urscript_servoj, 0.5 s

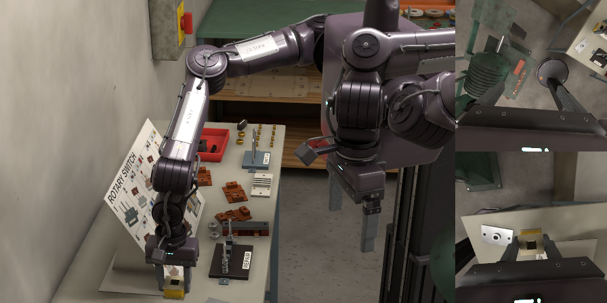R joints 86 -1 -121 64 -60 9 -88, 515 10 78, 1 0 -100, 92 -40 0, 48. L joints 28 139 -9 132 -76 48 121, 286 388 445, 0 0 -100, 0 -100 0, 110. Torso joints 880. Base. Camera 713 1215 1068, -23 -85 -47, -96 27 -2
servoj([1.5002, -0.0112, -2.1085, 1.1239, -1.0414, 0.1498, -1.5325]) # right
rq_move(144) # right
servoj([0.4945, 2.4207, -0.1604, 2.2977, -1.3285, 0.8382, 2.1143]) # left
rq_move(0) # left
set_torso([0.880])
set_base([0.000, 0.000, 0.0000])

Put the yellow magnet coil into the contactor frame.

servoj([1.6365, 0.4010, -2.0684, 1.7620, -1.0929, -0.0312, -1.3923]) # right
rq_move(158) # right
servoj([0.4914, 2.4199, -0.1606, 2.2956, -1.3276, 0.8366, 2.1138]) # left
set_base([0.000, 0.000, -0.0003])
